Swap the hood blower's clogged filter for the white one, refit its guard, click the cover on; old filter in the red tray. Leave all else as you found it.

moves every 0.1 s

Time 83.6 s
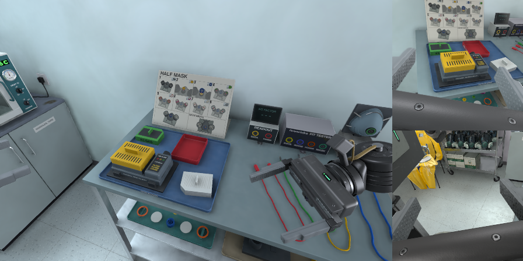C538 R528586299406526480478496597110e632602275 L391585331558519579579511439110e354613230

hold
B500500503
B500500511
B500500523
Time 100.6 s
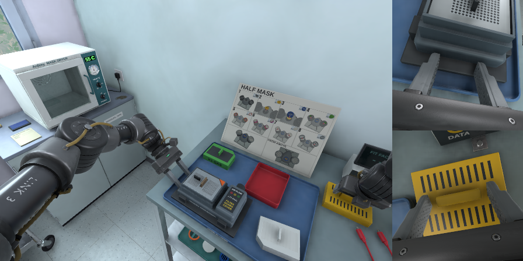C538 R627648344528587540582500443077e642555278 L486653365564564456443500418049e430576330

R500493502
R499484502
R495469502500498500500
R488460503500496500495
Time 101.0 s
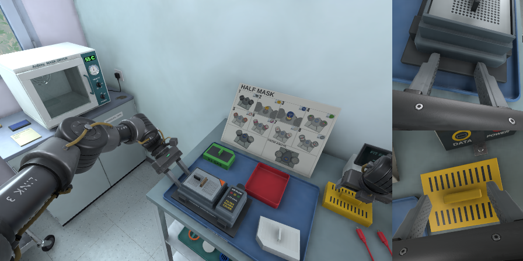C538 R625639345527587541583500444077e642552276 L486653365564564456443500418049e430576330

R471465505500490500500e496478502
R454477507500484500489e489482513
R439489509499479500500
R431496510499477500494
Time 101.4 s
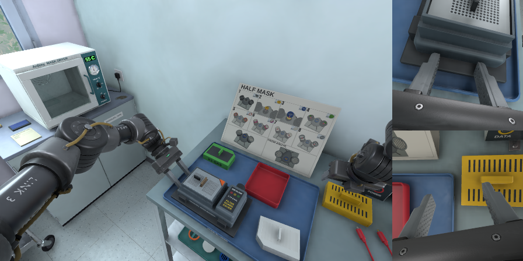C538 R606630347517587546594500465060e639545280 L486653365563564456443500418049e430576330

R429500510499476500500
R428500510500475500494e474495530
R428500509500475501500
R429500508499475501495
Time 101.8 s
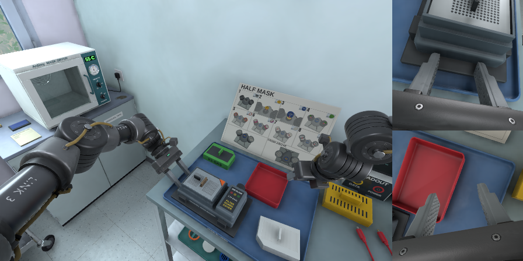C538 R576630350500587549600500500049e628543293 L486653365564564456443500418049e430576330

R428500508499475500500
R428500509500475500494e465499529
R428500508500475501500e464500527
R430499508500476501494e464501524
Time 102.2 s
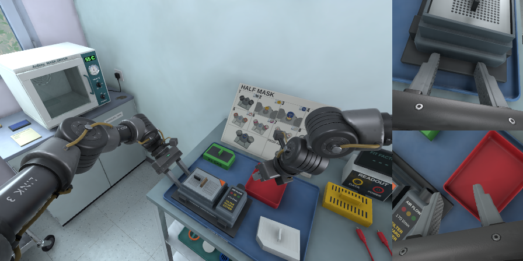C538 R547630353483587546594500535037e614543305 L486653365564564456443500418049e430576330

R429499507500475501500
R428500507499475500494
R429500507499475500500
R430499507500476501496e455502518
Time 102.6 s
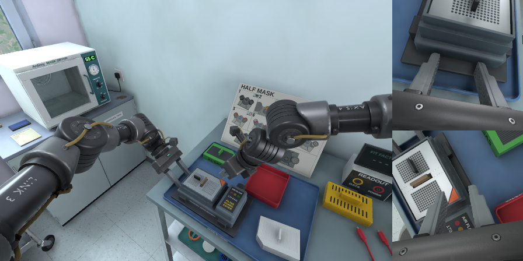C538 R517629355469588536576500565027e596545314 L486653365564564456443500418049e430576330

R436501506500478501500
R446504505500481500500
R464513504500487500500
R481520503500493501500
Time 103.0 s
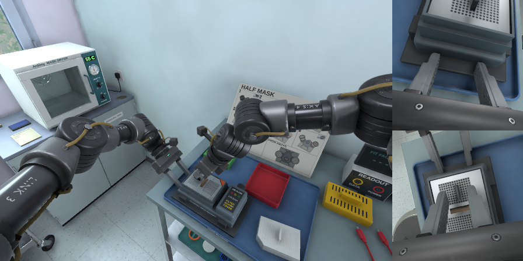C538 R498632357461588528558500581027e580547320 L486653365564564456443500418049e431576330

R494521502
R499515502500499500473
R500509501500500500500
R500504501
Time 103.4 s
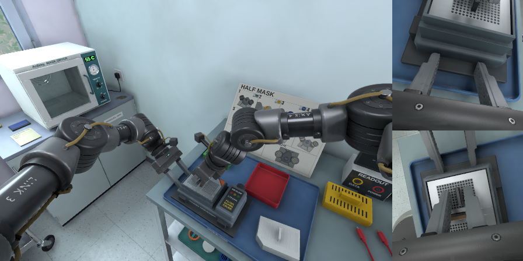C538 R497637357460588527557500582012e578552321 L486653365564564456443500418049e430576330

hold
hold
hold
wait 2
R500494502
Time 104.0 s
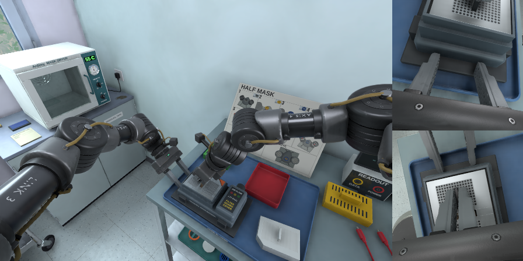C538 R497637357460588527557500582005e579552321 L486653365564564456443500418049e430576330

R500487501
R502482501500503500500
R504482500500507500500
R510489498500514500500
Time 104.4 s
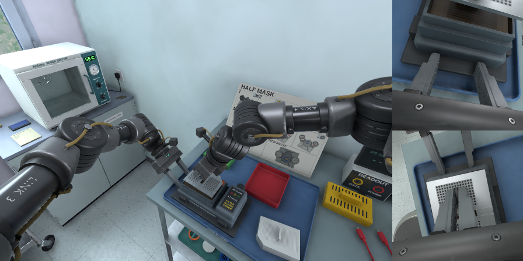C538 R498631357461587529561500579005e580548320 L486653365564564456443500418049e430576330

R515496496500522500500
R521501494500530500500e496494500
R525502493499535500500e492490500
R527502492499538499500
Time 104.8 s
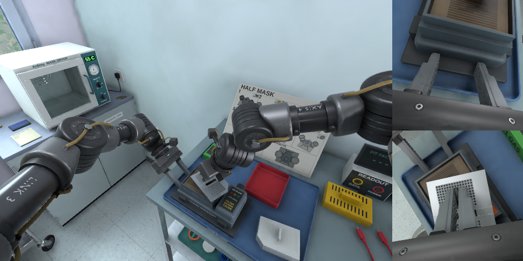C538 R506630354475587542586501550005e579545320 L486653365564564456443500418049e430576330

R527502491500538499500
R527502491500538499500e474490502
R528502490499538500500e468479499
R528502489499538499500e461469496
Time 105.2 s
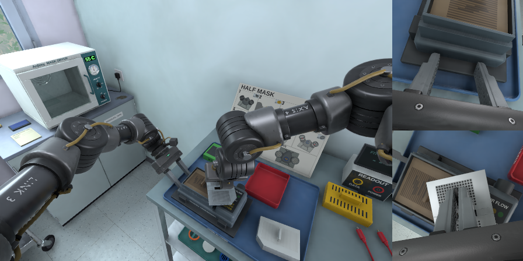C538 R517631349499588548600501499005e570540320 L486653365564564456443500418049e430576330

R528502488499538499500e459469493
R525501489500535499500e467479494
R521502491500529499500e478489496
R515508495499521500500e483496498
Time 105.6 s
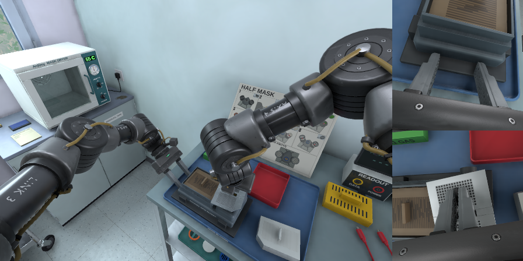C538 R527631345522587543588501453005e557531318 L486653365564564456443500418049e431576330

R509514497499513500500e488503500
R504515499e493508502
R501512500500501500520
R500507501
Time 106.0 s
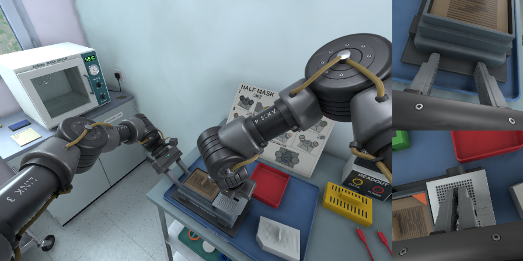C538 R530636344527588540582501443005e553533318 L486653365564564456443500418049e430576330

R500504501
hold
hold
hold
R499494501
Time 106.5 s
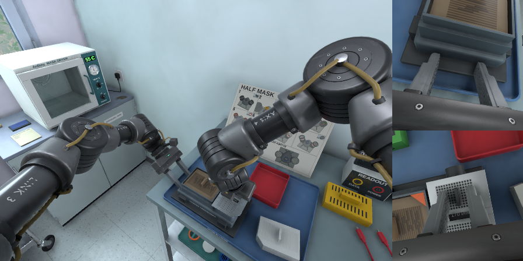C538 R530637344527588540582501443025e553534318 L486653365564564456443500418049e430576330

R498488502
R492485505
R482488508
R466493514500500499500
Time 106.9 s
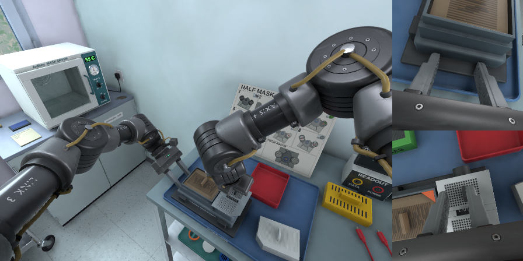C538 R526632345527588540582501443025e551531317 L486653365563564456443500418049e430576330

R454499518
R449502519501500499500e453511493
R455504518e457512492
R470510513
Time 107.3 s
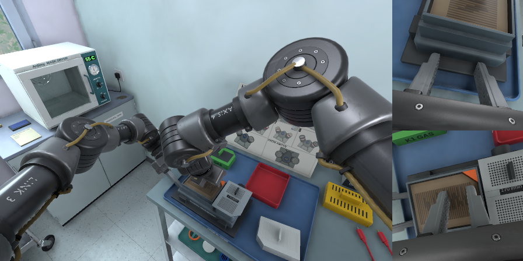C538 R508632352528587541582500443025e535534315 L486653365564564456443500418049e431576330

R484517508500500500500
R495518504
R499515502500500500475
R499509501
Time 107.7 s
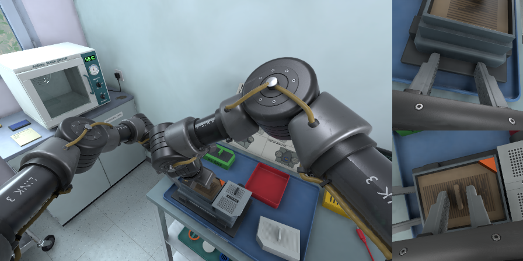C538 R503638353529587541582500443025e529540314 L486653365564564456443500418049e430576330

hold
hold
hold
hold
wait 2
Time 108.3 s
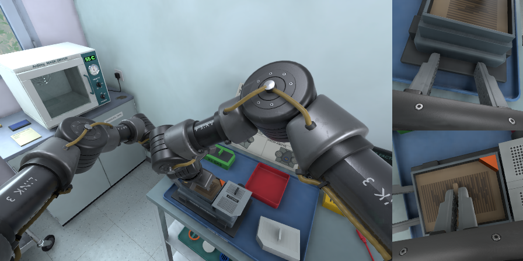C538 R503639353529587541582500443005e529541315 L486653365564564456443500418049e430576330

R501495501
R501489501
R500483502
R499479501
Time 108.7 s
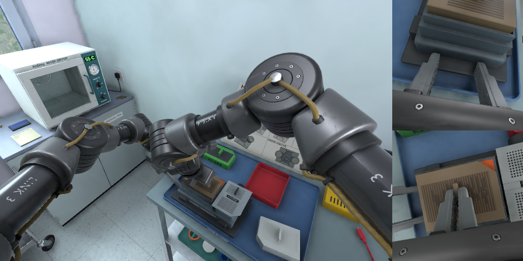C538 R503634353529587540582500443005e530538314 L486653365564564456443500418049e430576330

R499478501
R500478501
R501478501501499500500
R504478502500497500500
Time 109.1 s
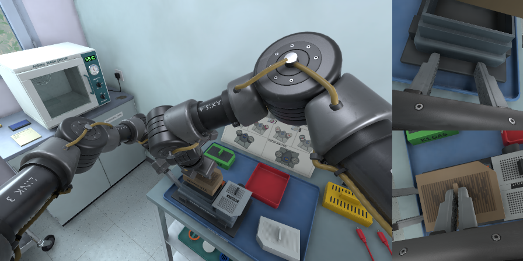C538 R504624353528586542583500444005e532532313 L486653365564564456443500418049e430576330

R512484504500491500500e520480499
R523492507500484500500e535481503
R535500510499474500500e556483506
R544503511499467500500e574488506
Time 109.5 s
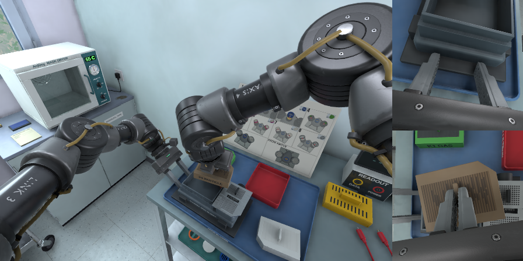C538 R514621356516587547595499469005e546524314 L487653365564564456443500418049e431576330

R549505511499464500500e589494503
R550505510500463501500
R549505510500462501500e605516489
R549505509500461500500e605526480
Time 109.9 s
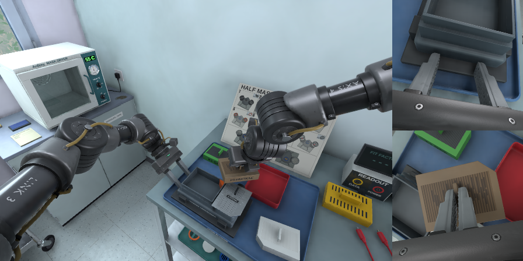C538 R534623359489587549598500521005e584525313 L486653365564564456443500418049e430576330

R550505509500461500500e596534472
R550506508500462500500
R548507508500464500500e560526469
R543511507500466500500e543527476
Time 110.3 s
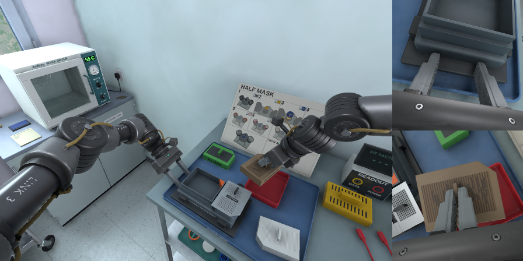C538 R554625362466587537574500567005e617537301 L486653365563564456443500418049e430576330

R533523505500474500500e525526487
R522532504500483500500
R511531503500491500500
R504522502
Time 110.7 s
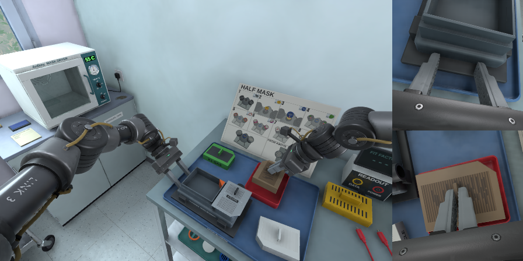C538 R562637363459587528558501582005e623547298 L486653364564564456443500418049e430576330

R500511501
R499504501
hold
hold
R500506501
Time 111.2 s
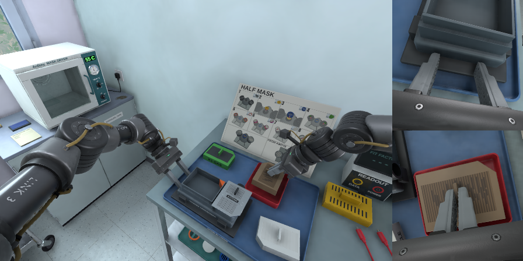C538 R562638363459587529558500582005e623548299 L486653365564564456443500418049e430576330

R500512501500499499500
R500518501
R500520502
R500517501
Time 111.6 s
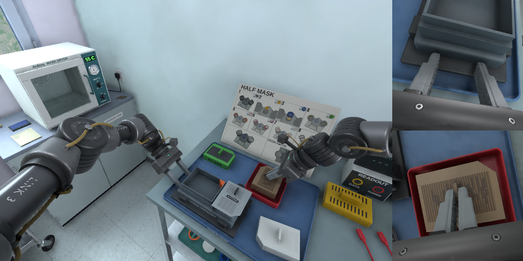C538 R563644363459587528557500582005e623552300 L486653365564564456443500418049e430576330

R499511501500500500520
R499505501
R499503501
R500502501
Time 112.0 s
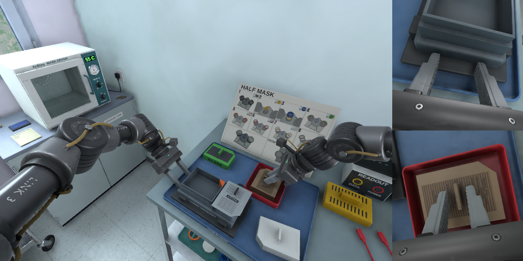C538 R562647363459587528557500582025e622554300 L486653365564564456443500418049e430576330

hold
hold
R500495501
R500486501
R499473499500498500500
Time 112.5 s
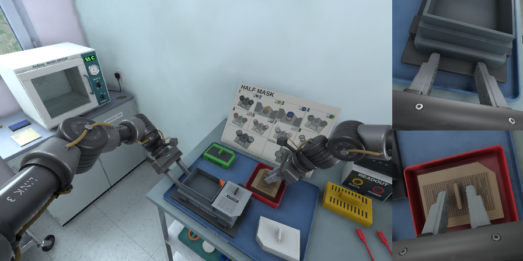C538 R563645363460587528557500582025e623552300 L486653365564564456443500418049e430576330

R498464495500494499500e502473494
R497468488500487497500e503474493
R495477480501480495500e503483494
R494489472501473493500e502489496
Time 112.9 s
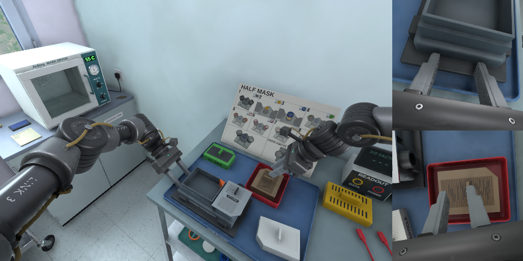C538 R561632358458588523542497591025e624543297 L486653365564564456443500418049e430576330

R494497467502467492500
R494501464502465492500e496492501
R494502464502465492500e495493502
R494502463501464491500e491490505
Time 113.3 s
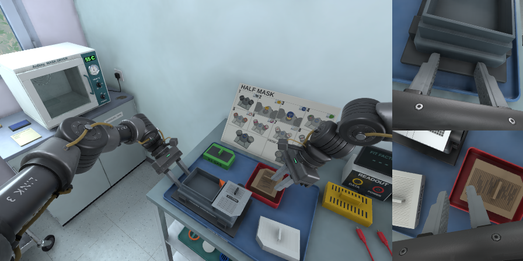C538 R559631343462592507495491599025e623540297 L486653365564564456443500418049e430576330

R494502463501464491500e487485507
R495501464502464491500
R495501465502465492500
R496501465501465491500e485493509
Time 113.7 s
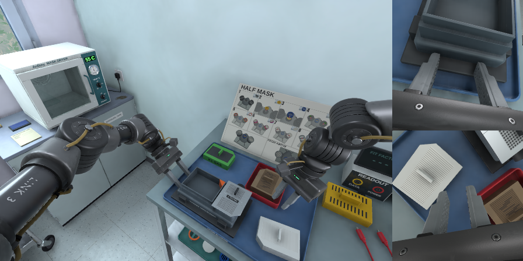C538 R557632327475597493445492583025e618534299 L486653365564564456443500418049e430576330

R496502466501465491500
R496501470501468492500
R497501475501473494500
R498500481501480495500
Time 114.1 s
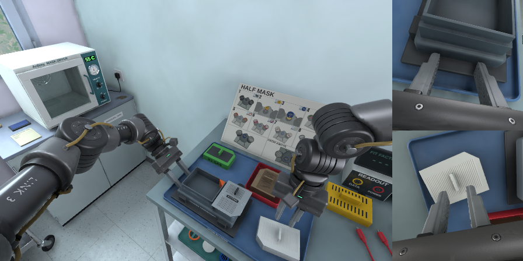C538 R556632314491599487414498550025e611530303 L486653365564564456443500418049e430576330

R498501489501487497500
R499501496
R500501500
R500500501499500500500
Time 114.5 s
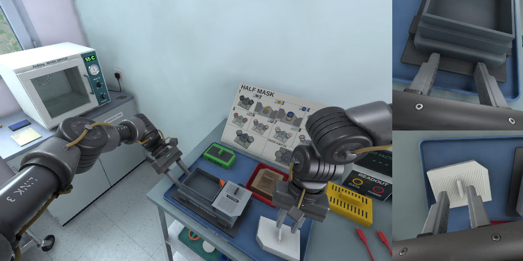C538 R555632311495599488408500540025e608529304 L486653365564564456443500418049e430576330

hold
hold
R500506503
R501513505
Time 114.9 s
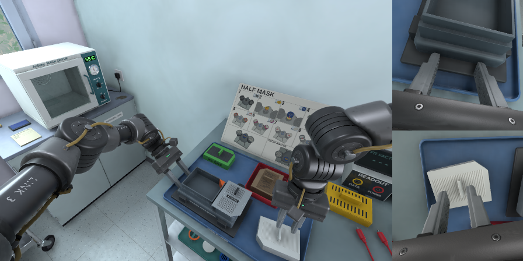C538 R555632311495599487408500540025e608530305 L486653365564564456443500418049e430576330

R503524507
R503531509
R503531508
R501527505
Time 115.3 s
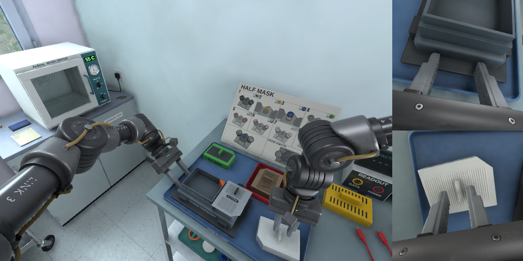C538 R556643313495599487408501540025e608538308 L486653365564564456443500418049e430576330

R500519503
R500513501500500500475
R500507501
hold
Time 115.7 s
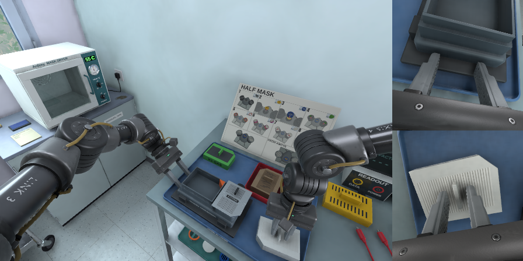C538 R557649314495599487408501540024e607543309 L486653365564564456443500418049e430576330

hold
hold
hold
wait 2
R500494502e499491499
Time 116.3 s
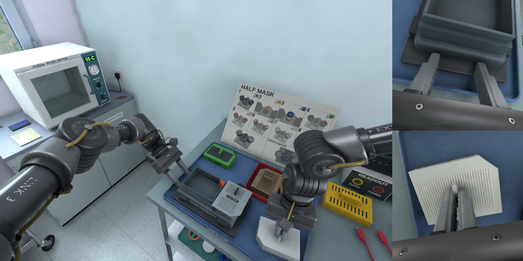C538 R557649314495599487408501540005e607543309 L486653365564564456443500418049e430576330

R500484502
R499469501
R499458501500501500500
R497454503500505500500
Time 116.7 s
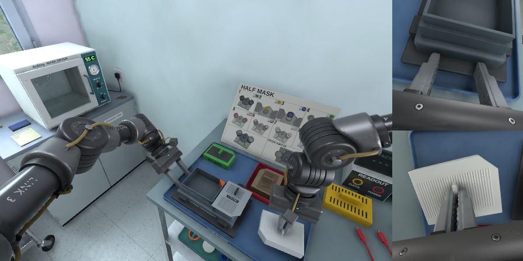C538 R557638314495599487408500540005e608534306 L486653365564564456443500418049e430576330

R493457506500510500500
R488471509499518500500
R484484512499526500500e494491499
R480494515500533500500e491498504
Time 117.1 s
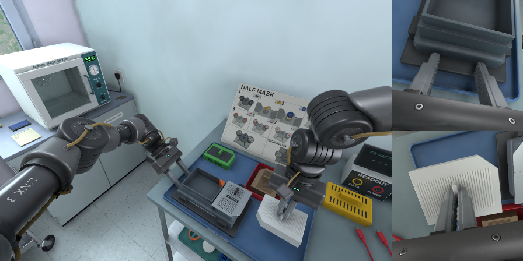C538 R552624317492599488421501561005e608526303 L486653365563564456443500418049e430576330

R478499517500536500500e490502507
R477501518500538500500
R478501517500538500500
R478500518500538500500
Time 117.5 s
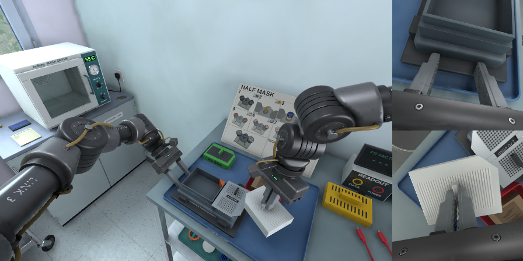C538 R543624323488599494463501593005e603527306 L486653365564564456443500418049e430576330

R478500517500538500500
R478501517500538500500
R478501517500538500500e482502509
R478501518501538500500e480501509
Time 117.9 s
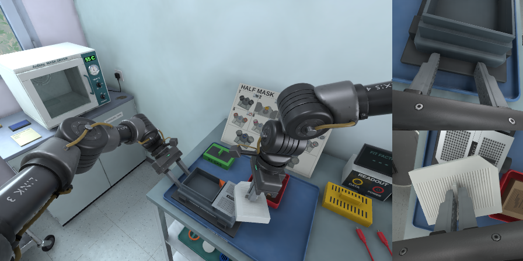C538 R534624329486599501515501599005e596529310 L486653365564564456443500418049e430576330

R478501518501538500500e478502509
R479501517500538500500e477504509
R479500517500538500500e475503509
R479500517500538500500e473503509
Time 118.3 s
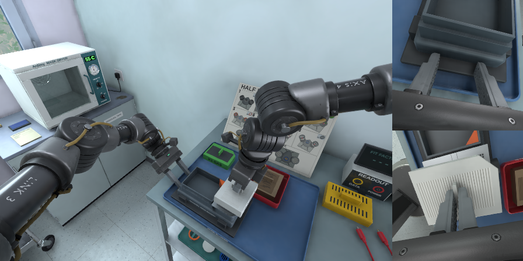C538 R525624336489599509565500576005e587530314 L486653365564564456443500418049e430576330

R479500517500538500500e472503508
R479501516500538500500e471503507
R480501516500538500500
R480501516500537500500
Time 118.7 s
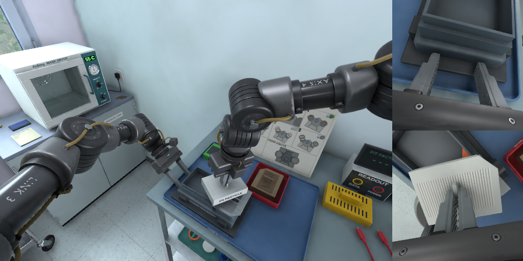C538 R517624342495599513595500532005e574532317 L486653365564564456443500418049e430576330

R480501516500538500500
R480501516500538500500e463500502
R479500516500538500500e461498500
R481500515501535500500e463499499
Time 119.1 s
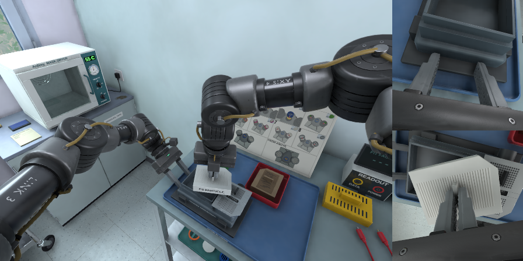C538 R509624349502599513598500479005e560533318 L486653365564564456443500418049e430576330

R482501513500532500500e465498497
R488504511500524500500e473502498
R492508508500516500500e482507500
R496514504500509500500
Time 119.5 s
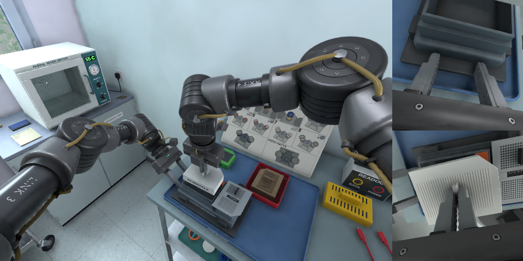C538 R503625353507599512584500445005e549534318 L486653365564564456443500418049e430576330

R499515502
R500510502
hold
hold
